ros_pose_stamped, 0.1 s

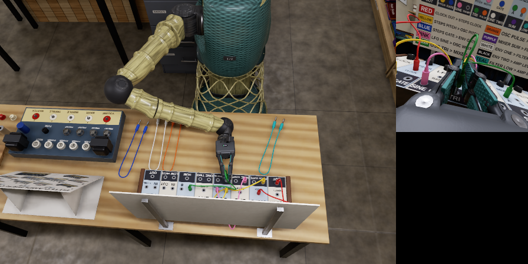R 788 10 939, 99 9 10, 9 -100 0, 12. Base. Camera 1233 19 2160, -46 -10 -88, -8 99 -7
pose: {position: {x: 0.7884, y: 0.0104, z: 0.9391}, orientation: {x: -0.671, y: -0.030, z: -0.740, w: 0.036}}
gripper: {position: 0.0118}
base: {forward: 0.0000, left: 0.0000, turn_left: 0.000}

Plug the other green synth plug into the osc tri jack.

pose: {position: {x: 0.7907, y: 0.0111, z: 0.9384}, orientation: {x: -0.680, y: -0.030, z: -0.731, w: 0.036}}
gripper: {position: 0.0002}
